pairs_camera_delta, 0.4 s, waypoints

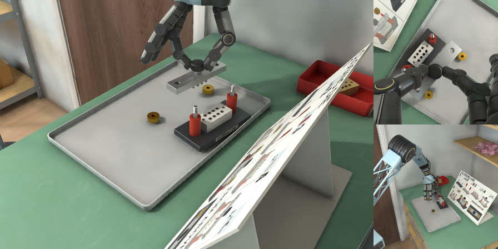R 22 -134 793, -8 96 26, -98 -12 13, 21, tips 0 -25 175, 30 102 173, 0 20 177, -30 102 173. Camera 538, 0 -78 -63

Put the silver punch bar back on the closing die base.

position x=+13 y=+5 z=-19 rotation rx=-0.3 ry=+0.1 rz=-0.3 grip=-14 thumb thumb_x=+0 thumb_y=+18 thumb_z=-7 index index_x=+0 index_y=-7 index_z=+3 middle middle_x=+0 middle_y=-26 middle_z=-12 ring ring_x=+0 ring_y=-6 ring_z=+2
